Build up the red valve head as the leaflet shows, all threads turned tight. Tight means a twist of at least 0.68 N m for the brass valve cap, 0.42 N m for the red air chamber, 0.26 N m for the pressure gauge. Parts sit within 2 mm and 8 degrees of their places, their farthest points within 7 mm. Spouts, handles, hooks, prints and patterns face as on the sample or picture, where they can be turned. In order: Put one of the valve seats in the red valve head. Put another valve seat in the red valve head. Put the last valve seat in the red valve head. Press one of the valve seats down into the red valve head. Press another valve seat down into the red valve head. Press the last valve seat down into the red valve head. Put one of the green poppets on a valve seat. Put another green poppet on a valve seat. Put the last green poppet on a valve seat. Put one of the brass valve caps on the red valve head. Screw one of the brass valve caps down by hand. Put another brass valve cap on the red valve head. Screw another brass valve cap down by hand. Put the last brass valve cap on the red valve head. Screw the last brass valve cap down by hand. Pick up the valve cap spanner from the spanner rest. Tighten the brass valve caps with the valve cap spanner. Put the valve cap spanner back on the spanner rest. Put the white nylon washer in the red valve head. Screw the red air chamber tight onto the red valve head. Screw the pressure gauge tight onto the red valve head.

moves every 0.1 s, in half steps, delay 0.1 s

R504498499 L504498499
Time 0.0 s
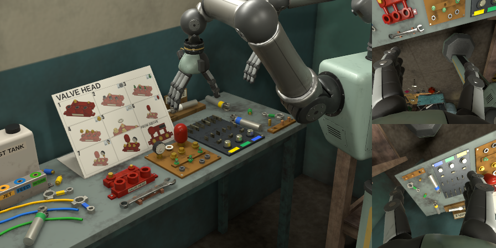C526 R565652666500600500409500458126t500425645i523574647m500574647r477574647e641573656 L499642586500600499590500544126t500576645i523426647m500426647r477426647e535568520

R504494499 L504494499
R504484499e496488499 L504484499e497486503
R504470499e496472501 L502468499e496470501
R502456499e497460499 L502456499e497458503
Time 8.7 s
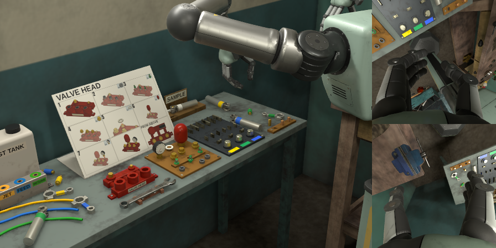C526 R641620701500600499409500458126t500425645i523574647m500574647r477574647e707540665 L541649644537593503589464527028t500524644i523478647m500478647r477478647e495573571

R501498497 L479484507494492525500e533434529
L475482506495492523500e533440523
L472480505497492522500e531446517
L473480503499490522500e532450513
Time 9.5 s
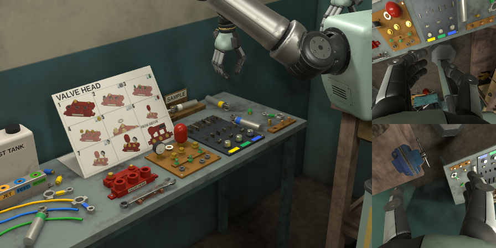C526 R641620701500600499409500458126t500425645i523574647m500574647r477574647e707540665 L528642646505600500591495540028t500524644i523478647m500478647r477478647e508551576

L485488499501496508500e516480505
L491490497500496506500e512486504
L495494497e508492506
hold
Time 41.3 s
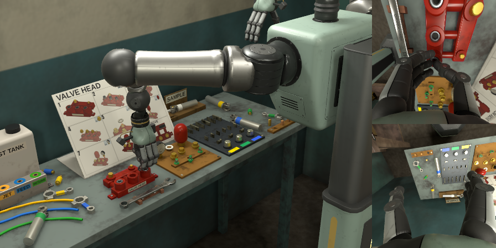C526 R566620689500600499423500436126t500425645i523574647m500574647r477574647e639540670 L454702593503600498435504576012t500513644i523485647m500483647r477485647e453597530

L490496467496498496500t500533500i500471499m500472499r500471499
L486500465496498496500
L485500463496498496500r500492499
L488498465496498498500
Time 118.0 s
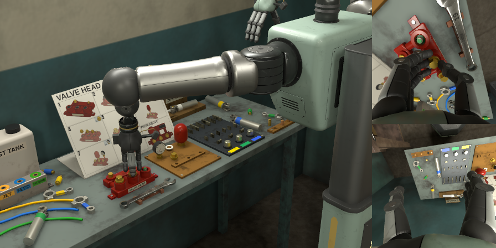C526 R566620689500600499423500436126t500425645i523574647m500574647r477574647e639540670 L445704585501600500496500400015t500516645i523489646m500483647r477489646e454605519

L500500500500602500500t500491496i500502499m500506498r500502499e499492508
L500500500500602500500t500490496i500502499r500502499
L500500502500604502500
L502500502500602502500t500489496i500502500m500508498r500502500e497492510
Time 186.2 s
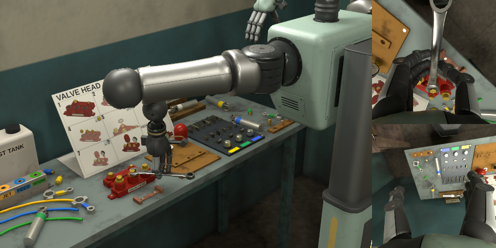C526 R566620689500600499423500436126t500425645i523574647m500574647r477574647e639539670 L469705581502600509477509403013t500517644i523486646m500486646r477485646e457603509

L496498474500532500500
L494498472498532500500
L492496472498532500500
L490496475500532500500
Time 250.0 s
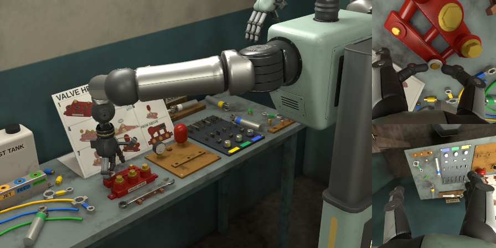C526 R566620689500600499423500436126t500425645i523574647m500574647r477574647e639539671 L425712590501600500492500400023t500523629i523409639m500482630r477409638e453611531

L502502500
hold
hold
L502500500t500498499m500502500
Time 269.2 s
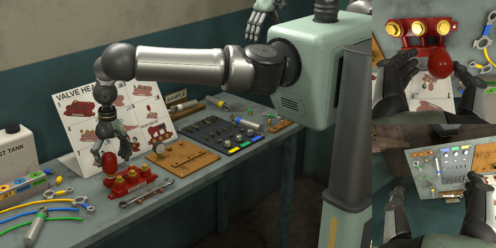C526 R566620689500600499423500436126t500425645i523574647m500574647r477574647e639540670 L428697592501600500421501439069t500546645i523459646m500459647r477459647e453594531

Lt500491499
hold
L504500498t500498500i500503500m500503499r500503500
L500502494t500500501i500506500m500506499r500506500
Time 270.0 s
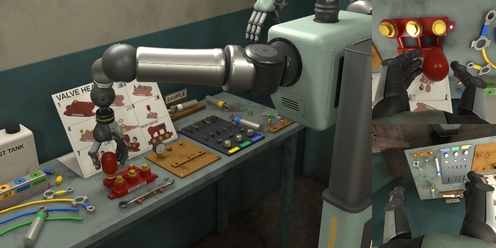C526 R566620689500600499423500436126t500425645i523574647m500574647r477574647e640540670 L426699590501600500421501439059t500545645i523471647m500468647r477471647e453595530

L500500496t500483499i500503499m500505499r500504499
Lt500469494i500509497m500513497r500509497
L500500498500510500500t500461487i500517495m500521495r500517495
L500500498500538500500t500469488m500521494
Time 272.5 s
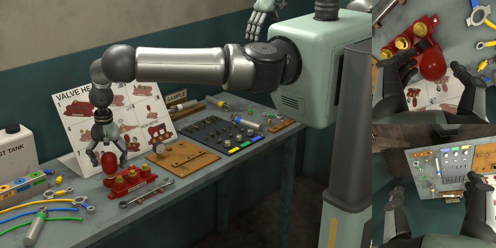C526 R566620689500600499423500436126t500425645i523574647m500574647r477574647e639539671 L425699590501600500401501486069t500544645i523458647m500457646r477457646e453595531

hold
L504490498
L504480498
L502462500
L502450502t500498500i500502500m500502500r500502500
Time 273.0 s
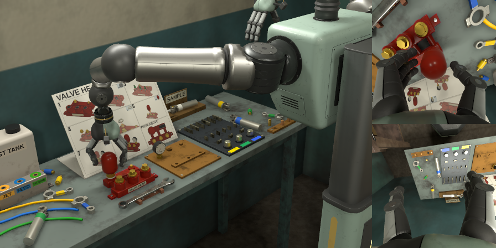C526 R566620689500600499423500436126t500425645i523574647m500574647r477574647e639539671 L426696590501600500401501486068t500544645i523458647m500458647r477458646e453593529

L506448502498496500500t500494500i500505500m500505500r500506500
L513454509500486500500t500491500i500509500m500508500r500509500
L530466528500458498500t500489500i500511500m500511500r500511500
L547480545500430498500t500488500i500512500m500512500r500511500e500492532
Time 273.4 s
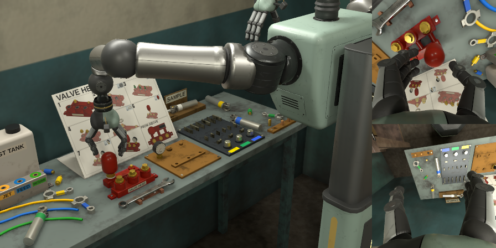C526 R566620689500600499423500436126t500425645i523574647m500574647r477574647e639539671 L427686591501600500403501478057t500539645i523464647m500464647r477464646e454590529

L558498556500418498500t500488500i500512500m500512500r500512500
L558508558502414498500t500496500i500502500m500502500r500502500
L560514558502410498500t500484496i500508498m500509498r500508498
L560516556502410498500t500499500i500502500m500503500r500501500e501506546
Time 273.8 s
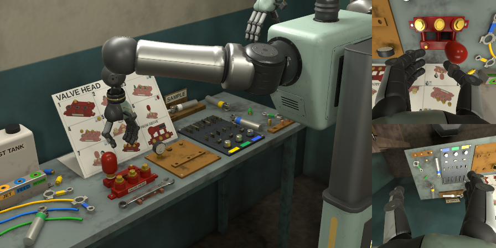C526 R566620689500600499423500436126t500425645i523574647m500574647r477574647e639540671 L439686604502600501433503426037t500528645i523474647m500474647r477474646e453592537

L560516556504410500500t500498500i500501500m500502500e503500546
L558512556504410502500t500487496i500508498m500507498r500507499e503508546
L562514556504410500500t500501501i500501500m500499500r500500501e503520548
L560514558504410500500t500497500i500502500m500502500r500501500e506524554
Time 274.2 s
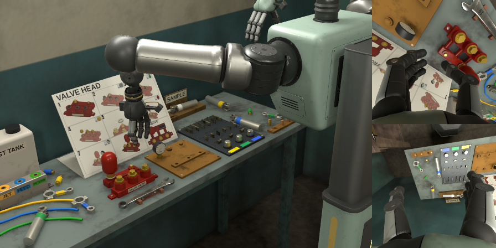C526 R566620689500600500423500436126t500425645i523574647m500574647r477574647e639540671 L451690616501600504494504400022t500520643i523479645m500480646r477478646e454594547

L560516556504410500500t500506502i500497501m500497501r500498501e510522559
L556516552504418502500
L541520537502440502500t500504501
L521522521502466500500
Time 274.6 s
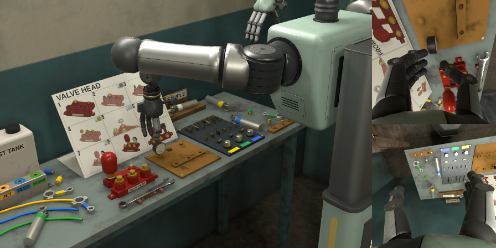C526 R566620689500600499423500436126t500425645i523574647m500574647r477574647e639540670 L463694628497600505553506415027t500523644i523478646m500478646r477477647e456598558

L510516505502486500500
hold
hold
L500498498500500500500
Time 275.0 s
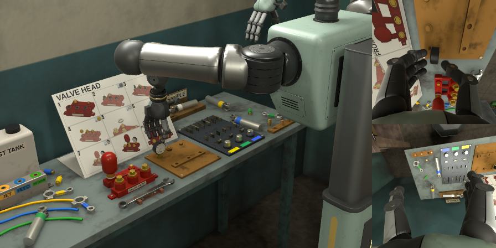C526 R566620689500600499423500436126t500425645i523574647m500574647r477574647e639540671 L464697630497600505561506421029t500524645i523478646m500478646r477477647e457600559

hold
L502500498
L502512498
L500526498
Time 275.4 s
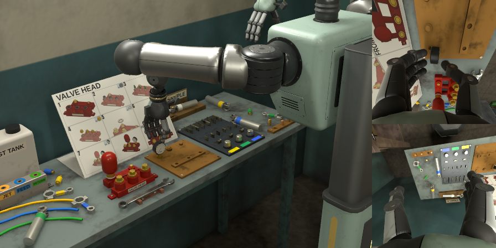C526 R566620689500600499423500436126t500425645i523574647m500574647r477574647e639540671 L464697630497600505561506421029t500524645i523478646m500478646r477477647e457601559

L500534498500498500500
L500534498
L500530498
L500520498t500499500i500501500m500501500r500502500
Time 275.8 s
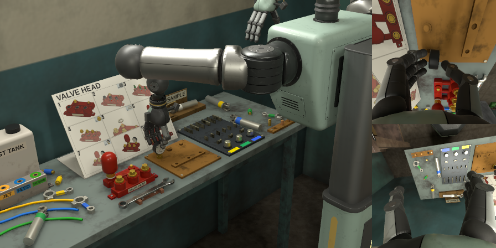C526 R566620689500600499423500436126t500425645i523574647m500574647r477574647e639540671 L464705630497600505562506422029t500524645i523478646m500478646r477477647e457605561

L502512498t500496500i500504500m500504500r500505500
hold
Lt500496500i500504500m500504500r500505500
Lt500496500i500504500m500504500r500505500
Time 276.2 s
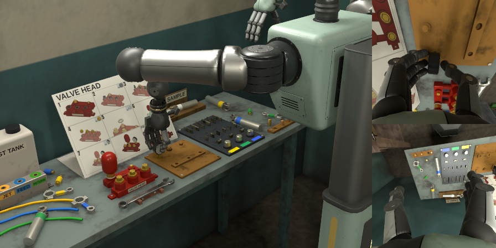C526 R566620689500600499423500436126t500425645i523574647m500574647r477574647e639540671 L464707630497600505562506422023t500521645i523481646m500481646r477481647e457606561

Lt500496500i500504500m500504500r500505500
Lt500496500i500504500m500504500
Lt500498499i500499500m500500499r500501499
L502500498t500494497i500501499m500502499r500502498
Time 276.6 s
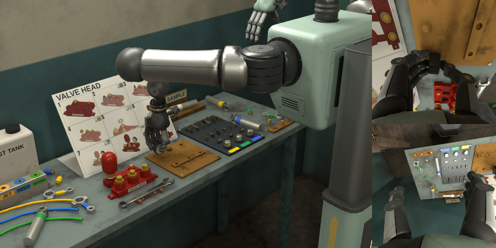C526 R566620689500600499423500436126t500425645i523574647m500574647r477574647e639540671 L464707630497600505562506422018t500519645i523483647m500484647r477484647e457606561

Lt500490496i500503499m500504499r500504498
Li500505498
Lm500505499r500505499
Li500505498m500505498r500506498
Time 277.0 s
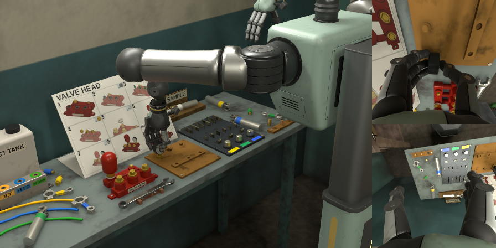C526 R566620689500600499423500436126t500425645i523574647m500574647r477574647e639540671 L464707630497600505562506422016t500518644i523483646m500484647r477484646e457606561

Lt500491497i500505499
hold
hold
L500496498
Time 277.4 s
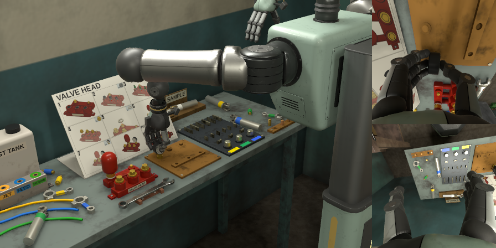C526 R566620689500600499423500436126t500425645i523574647m500574647r477574647e639540671 L464707630497600505562506422016t500518644i523484646m500484646r477485646e457606561

L500490498
L502484498
L502480498
L495474492e498480498
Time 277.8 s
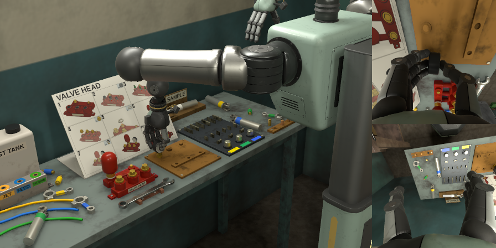C526 R566620689500600499423500436126t500425645i523574647m500574647r477574647e639540671 L463704629497600505562506422016t500518644i523484646m500484646r477485646e457605560

L487468483500496500500
L469472462500492500500
L452476443500488500500
L441478432500484500500
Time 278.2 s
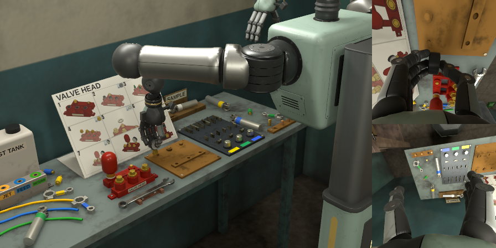C526 R566620689500600499423500436126t500425645i523574647m500574647r477574647e640540671 L456698620496600504567506426016t500518644i523484646m500484646r477485646e455601552

L439478428500484500500
L441478432500484500500
L446480438500484500500e498492448
L461494455498490500500e498494466
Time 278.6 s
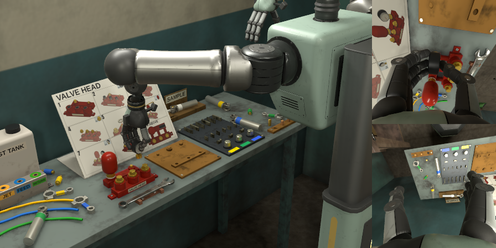C526 R566620689500600499423500436126t500425645i523574647m500574647r477574647e639540671 L443695606496600504575506435016t500518644i523484646m500484646r477485646e453599537

L478508473498494500500e499500488
L493508488
hold
hold
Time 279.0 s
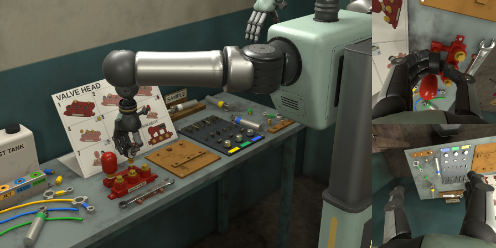C526 R566620689500600499423500436126t500425645i523574647m500574647r477574647e639540671 L441696604496600503576505436016t500518644i523484646m500484646r477485646e453599535

hold
L502498500
Li500505498r500505499
L502502500
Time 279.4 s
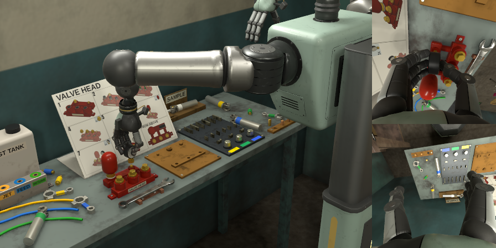C526 R566620689500600499423500436126t500425645i523574647m500574647r477574647e639540671 L441697604496600503576505436016t500518644i523484646m500484646r477484646e453599535

L502510498502500500500
L500514498
L500514498
L502512498
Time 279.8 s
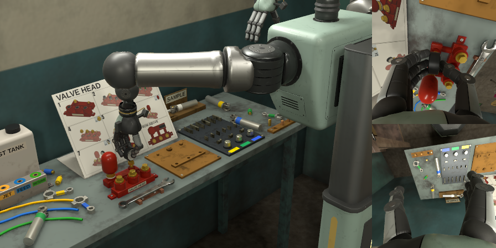C526 R566620689500600499423500436126t500425645i523574647m500574647r477574647e639540671 L441699604496600504576506436016t500518644i523484646m500484646r477484647e453601535

L504512498
L502508500
hold
hold
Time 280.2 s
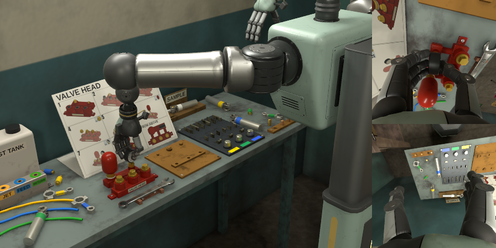C526 R567620689500600499423500436126t500425645i523574647m500574647r477574647e639540671 L441701604496600504576506436016t500518644i523484646m500484646r477485646e453601535

hold
L500504498500534500500
L500504498500568500500
L500504498500580500500
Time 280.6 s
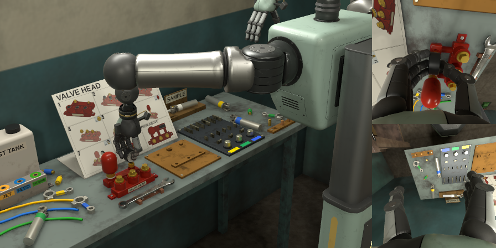C526 R566620689500600499423500436126t500425645i523574647m500574647r477574647e639540671 L441701604498600506553506415016t500518644i523484646m500484646r477485646e453601534

L500504498500582500500e503490508
L500504500500582500500
L500506500500576500500t500493498i500504499m500503499r500503499
L500504498500548500500t500498500i500501500m500501500r500501500
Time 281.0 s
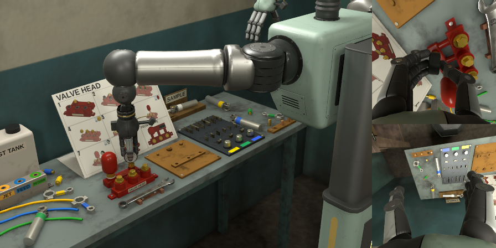C526 R567620689500600499423500436126t500425645i523574647m500574647r477574647e639539671 L441701605501600507500507400016t500518644i523484646m500484646r477485646e453599535

L500502498500520500500t500501500i500499500m500499500r500499500
L500498500
L500492502t500501500i500499500m500499500r500499500
L496490504t500501500i500499500m500499500r500499500
